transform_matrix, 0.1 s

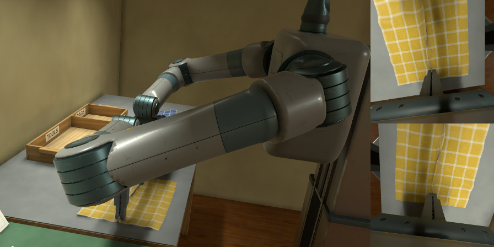R 481 -140 14, 0 0 -100, 100 -2 0, 2. L 485 81 13, 0 1 -100, -100 3 0, 2. Base. Camera 253 895 604, 9 -94 -34, -99 -13 10
right matrix: 0.023 1.000 -0.002 0.481 1.000 -0.023 0.000 -0.140 0.000 -0.002 -1.000 0.014; gripper: 0.002
left matrix: -0.028 -1.000 -0.003 0.485 -1.000 0.028 0.008 0.081 -0.008 0.003 -1.000 0.013; gripper: 0.002
base: 0.000 0.000 0.000

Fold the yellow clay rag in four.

right matrix: 0.024 1.000 -0.001 0.482 1.000 -0.024 0.002 -0.140 0.002 -0.001 -1.000 0.018; gripper: 0.000
left matrix: -0.026 -1.000 -0.002 0.486 -1.000 0.026 0.006 0.081 -0.006 0.002 -1.000 0.017; gripper: 0.001
